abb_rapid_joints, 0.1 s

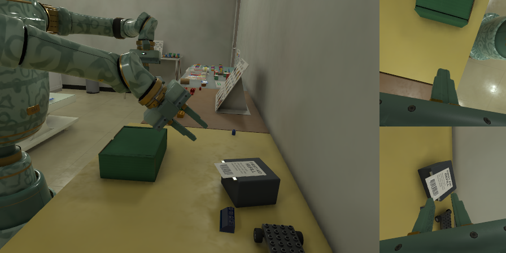R joints 93 36 -103 83 55 -43 -20, 697 -170 960, 74 21 -64, 61 18 77, 30. L joints 92 52 -84 109 124 -104 2, 464 216 993, 1 -14 -99, -100 -5 0, 0. Torso joints 324. Base. Camera 731 -756 1176, -8 94 -33, 99 10 5
T_ROB_R: MoveAbsJ [92.6,35.5,-102.8,83.0,55.1,-42.6,-19.7], vmax, fine, tool0;
T_ROB_R: g_MoveTo 30.0;
T_ROB_L: MoveAbsJ [92.0,52.3,-83.8,109.5,123.9,-103.6,2.5], vmax, fine, tool0;
T_ROB_L: g_MoveTo 0.0;
Set_torso [324.2];
Set_base [0.0,0.0,0.0];

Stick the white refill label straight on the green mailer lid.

T_ROB_R: MoveAbsJ [90.9,36.3,-101.9,79.8,48.6,-36.1,-21.2], vmax, fine, tool0;
T_ROB_L: MoveAbsJ [92.0,52.2,-83.8,109.1,124.3,-103.9,2.1], vmax, fine, tool0;
Set_base [-0.1,-0.1,0.0];
